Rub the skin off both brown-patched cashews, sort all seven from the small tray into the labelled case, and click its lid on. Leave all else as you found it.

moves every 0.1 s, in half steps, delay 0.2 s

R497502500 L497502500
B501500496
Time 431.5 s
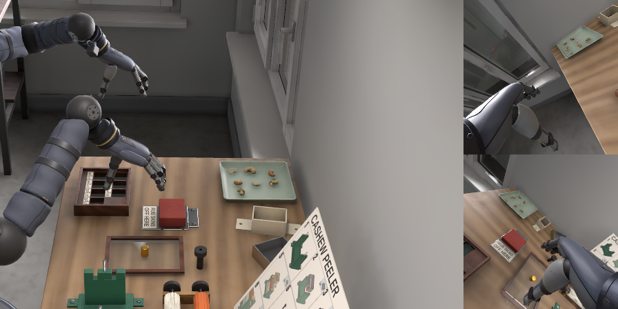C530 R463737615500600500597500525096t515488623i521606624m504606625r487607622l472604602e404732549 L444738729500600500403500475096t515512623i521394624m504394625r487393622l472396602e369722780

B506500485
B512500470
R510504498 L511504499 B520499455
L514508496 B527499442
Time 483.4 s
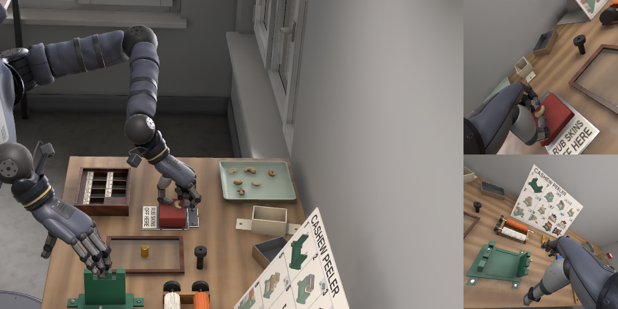C530 R446725529500600500597500477096t515488623i521606624m504606625r487607622l472604602e361725516 L488771642500600500402500521015t517474606i517432607m506456575r490460566l478461560e456698725

hold
Lt501496500i500504500
hold
Lt501496500i501504500
Li500505500
Lt500498500
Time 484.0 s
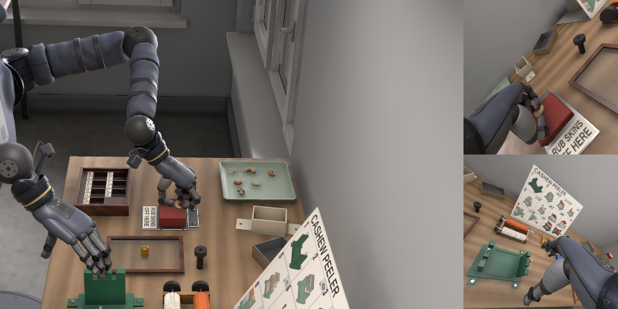C530 R446725529500600500597500477096t515488623i521606624m504606625r487607622l472604602e361725516 L488772642500600500402500520011t517471606i517434607m506456575r490460566l478461560e456698724

Lt500498500i501505500
Lt500497500i501505500
Lt500497500i501505500
Lt500497500i500505500
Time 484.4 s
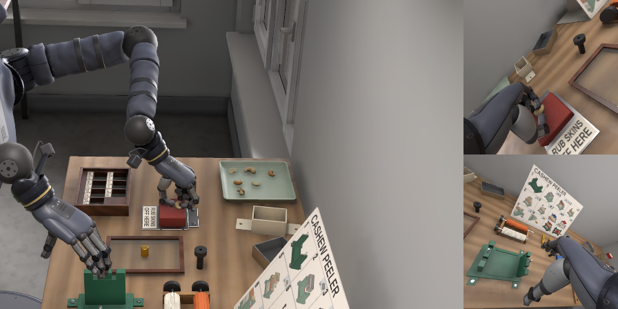C530 R446725529500600500597500477096t515488623i521606624m504606625r487607622l472604602e361725516 L488772642500600500402500520006t518468606i518439608m506456575r490460566l478461560e456698724

Lt500501500i500501500
Lt500499498i500502498m500500499r500499499l501500499
Lt501496497i501504497m500500497r500500497l501500497
Lt501494497i501505497
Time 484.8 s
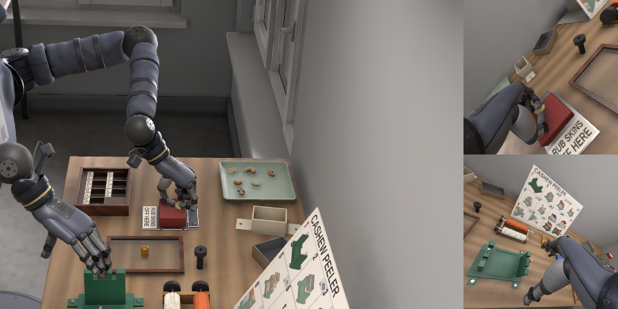C530 R446725529500600500597500477096t515488623i521606624m504606625r487607622l472604602e361725516 L488772642500600500402500520002t517467607i518443608m506456575r490460566l478461560e456698724

Lm500500497r500500497l501500497
Lt500495499i501506498m500500497r500500497
Lm500500497r500500497l501499498
Lt500495498i501506497m500500497r500500497l500500498
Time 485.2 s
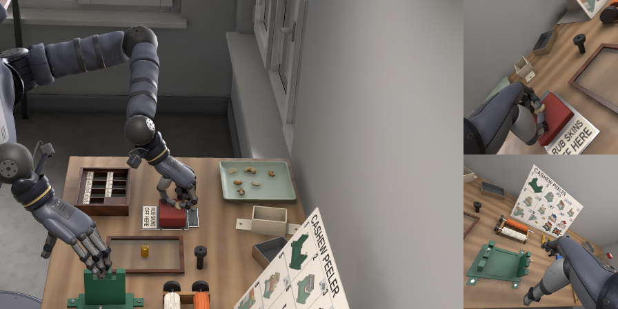C530 R446725529500600500597500477096t515488623i521606624m504606625r487607622l472604602e361725516 L488772642500600500402500520001t518465605i519443607m506456571r490460562l479461556e456698724

Lt501494498i501507497m500500497r500500497l500500498
hold
L496488502500504500500m500500497r500499498l500499498
L491464508500508500500
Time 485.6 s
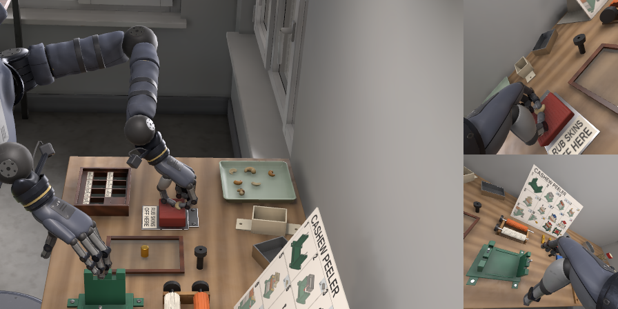C530 R446725529500600500597500477096t515488623i521606624m504606625r487607622l472604602e361725516 L488772642500600500402500520000t518465606i519444608m506456567r490460559l479461554e456698724

L473456519500524503500t500494497m500500497
L449466535502546507500m500499498r499499499l500499499
L434484546503562508500e467488585
L429492549505568507500
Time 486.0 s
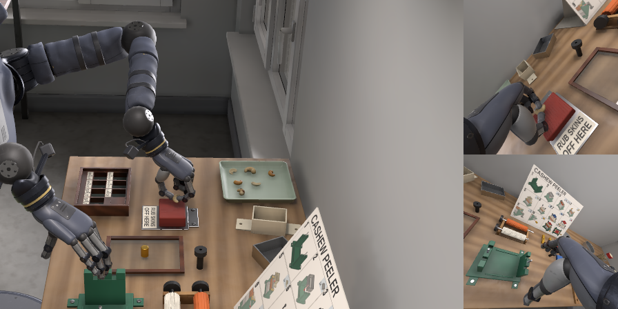C530 R446725529500600500597500477096t515488623i521606624m504606625r487607622l472604602e361725516 L485766644499600500404499529000t518465606i519444608m506456564r490460557l479460552e454696729

L427498548506568508500r500498499l500499499
L428500547506568508500
L428500547508570507500
L430500548509570505500
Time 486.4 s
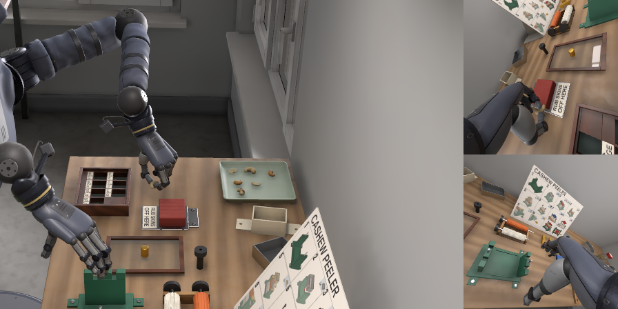C530 R446725529500600500597500477096t515488623i521606624m504606625r487607622l472604602e361725516 L470764654495600505428493569001t517465606i519444608m506455563r490458556l478459551e447695747

L428500547509568505500
L427502548509568505500e472510539
L423508550510566503500e474508533
L420516553510562501500e474516533
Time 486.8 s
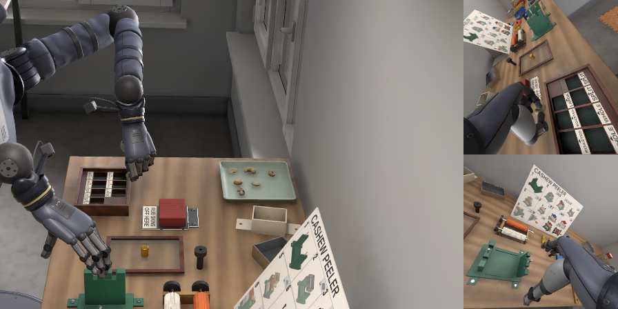C530 R446725529500600500597500477096t515488623i521606624m504606625r487607622l472604602e361725516 L455764664497599513471486595001t517465606i519444608m506455563r490457556l478458550e439697758

L428522547507548501500e477520530
L449526535504526501500e482516521
L470522519503510503500
L488512508
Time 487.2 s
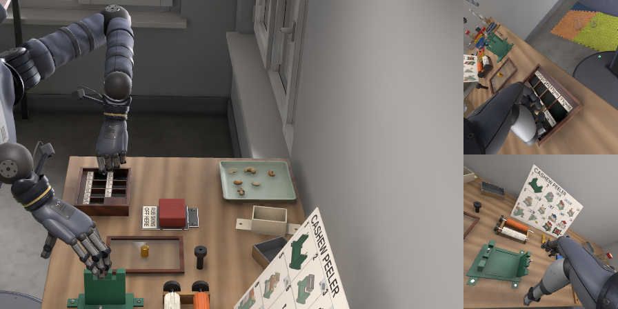C530 R446725529500600500597500477096t515488623i521606624m504606625r487607622l472604602e361725516 L439766674504598519514480597001t517465606i519444608m506455563r490457556l478458550e433701766

hold
hold
hold
hold
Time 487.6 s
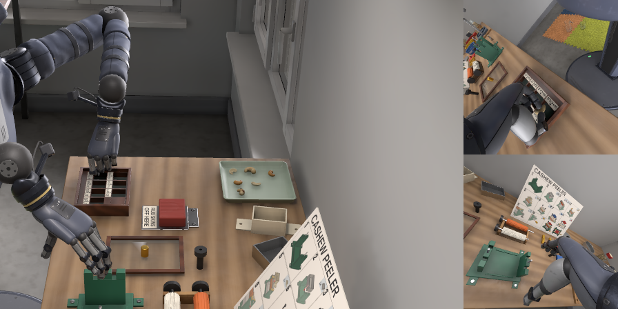C530 R446725529500600500597500477096t515488623i521606624m504606625r487607622l472604602e361725516 L435769677503598520518479596001t517465606i519444608m506455563r490457556l478458550e432702767

L500512500
L500522500
L500518500
hold
hold
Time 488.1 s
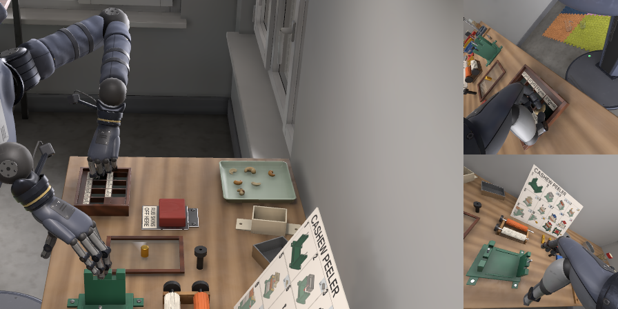C530 R446725529500600500597500477096t515488623i521606624m504606625r487607622l472604602e361725516 L435772677503598520518479596001t517465606i519444608m506455563r490457556l478458550e433703767

hold
Lt501497499i501504498
Lt499500500i500501500
Lt500502500i500499500
Lt500503501i500497500
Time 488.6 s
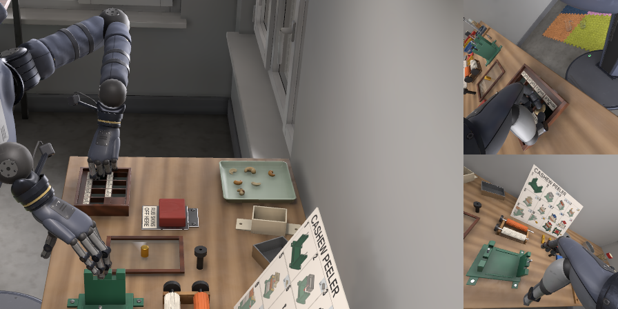C530 R446725529500600500597500477096t515488623i521606624m504606625r487607622l472604602e361725516 L435773677503598520518479596001t518466606i519444608m506455563r490457556l478458550e433703767

Lt500504500i499496499
Lt500507500i499490499m500501503r500501502l500501501
Lt500504500i499492499m500501507r500503503l501502505
Lt500501500i499496500m500502507r500502506l500502504
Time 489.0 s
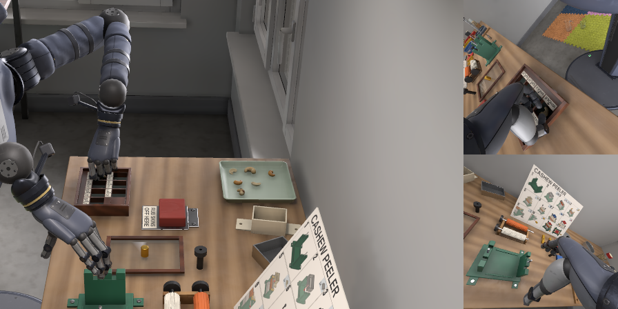C530 R446725529500600500597500477096t515488623i521606624m504606625r487607622l472604602e361725516 L435772677503598520518479596007t517470607i518440608m506455563r490457556l478458550e433703767

Lm500500506r500501504l501501505
Lm500500504l501501504
L502490501m500500503r500500502l501501504
L504470501500498500500m500500502r500500502l500500502
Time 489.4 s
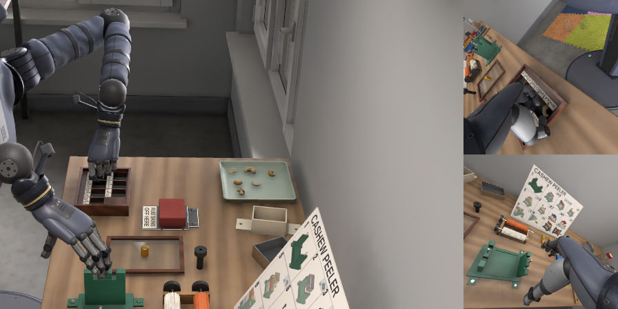C530 R446725529500600500597500477096t515488623i521606624m504606625r487607622l472604602e361725516 L435772677503598520518479596012t517472607i517434608m506457571r490460562l478460556e433703767

L524458500498484499500r500500502l500500502
L555462497498464499500r500500502l500500501
L581474498497448500500r500500502
L592488497497438500500e502488494
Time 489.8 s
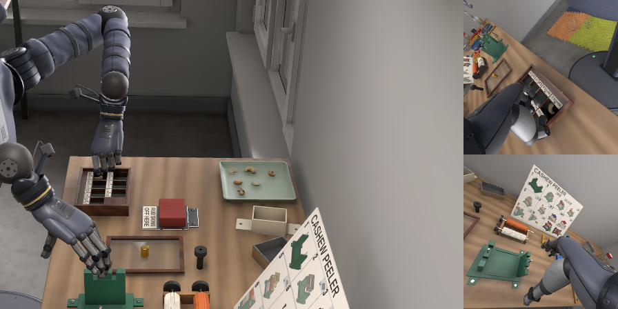C530 R446725529500600500597500477096t515488623i521606624m504606625r487607622l472604602e361725516 L441765677501598520505480598012t517472606i517434608m506457574r490460564l478461560e431701768

L595496497497434500500r500500501e509486487
L595498497497434497500e514488480
L595500497497436497500e517490480
L593500496497436497500
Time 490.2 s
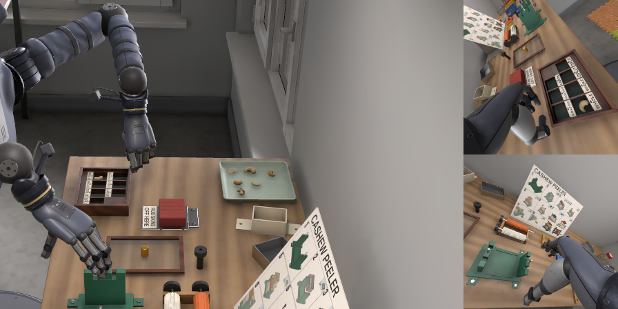C530 R446725529500600500597500477096t515488623i521606624m504606625r487607622l472604602e361725516 L458764676493598517466482592012t517472606i517434608m506457574r490460566l478461560e432700767

L593500496498434496500
L592500497498434496500
L592500497498436496500
L592500497498436496500e533488452
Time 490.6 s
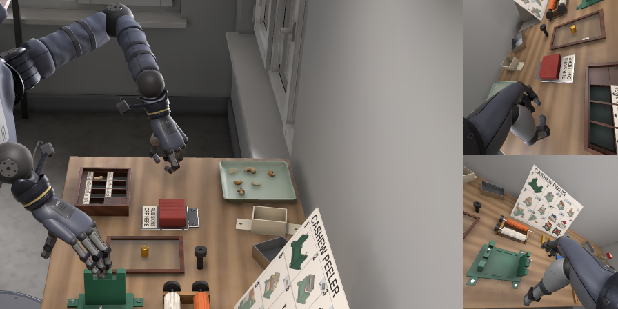C530 R446725529500600500597500477096t515488623i521606624m504606625r487607622l472604602e361725516 L478764676488599510426484566012t517472606i517434608m506457574r490460566l478461560e436698762

L593500496500434494500e535484443
L593500496501434496500e537488439
L593502496501434496500e539494430
L593504496501436496500e538500425
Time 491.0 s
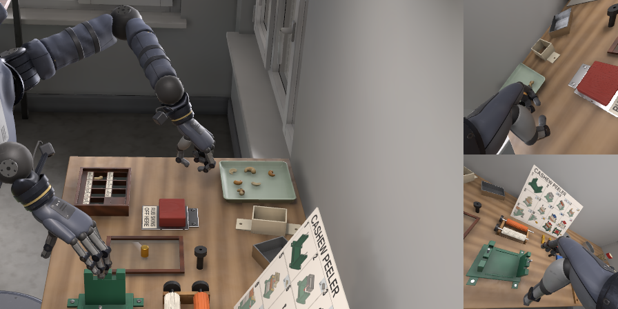C530 R446725529500600500597500477096t515488623i521606624m504606625r487607622l472604602e361725516 L498764675487599503404487524012t517472606i517434608m506457574r490460566l478461560e443695752

L592506494501442496500e535504422
L589512495500450497500e532512422
L572516496501466498500e525516434
L548518499501484498500
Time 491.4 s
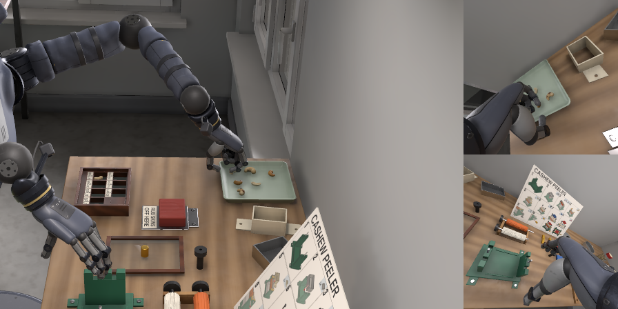C530 R446725529500600500597500477096t515488623i521606624m504606625r487607622l472604602e361725516 L521765674489599497404489475012t517472606i517434608m506457574r490460566l478461560e453696732

L527512499
hold
hold
hold
